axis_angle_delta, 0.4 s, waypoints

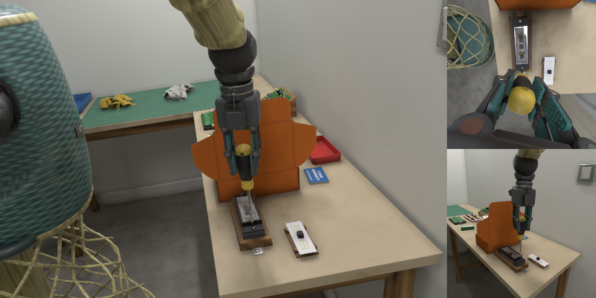R 557 -171 214, 0 1 -100, 94 -35 0, 31. Camera 456 -809 549, 9 90 -42, 98 -15 -12

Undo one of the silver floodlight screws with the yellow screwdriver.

position: 0.0 0.0 -0.3; gripper: 2.1
